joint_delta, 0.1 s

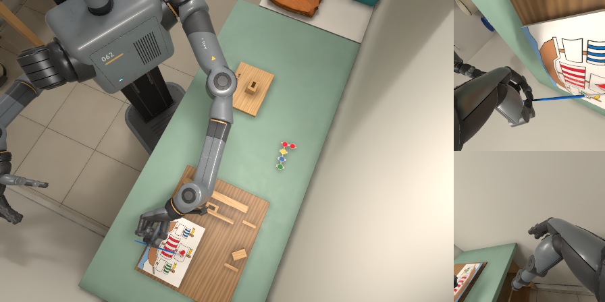R joints -48 7 65 134 -99 52 -139, 283 -505 911, 82 29 -49, 33 -94 -1, 96, tips 17 -13 122, 29 106 124, 6 107 125, -18 107 121. L joints 74 6 -78 46 -24 38 -20, 597 -318 862, 51 -86 -6, 78 43 46, 0, tips 17 -38 107, 24 -50 109, 6 -44 69, -13 -41 61. Torso joints 505. Camera 675 -83 1654, -19 17 -97, 63 78 1

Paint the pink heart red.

L494495499499499495496501t501497499i500504497m500500500r500500500
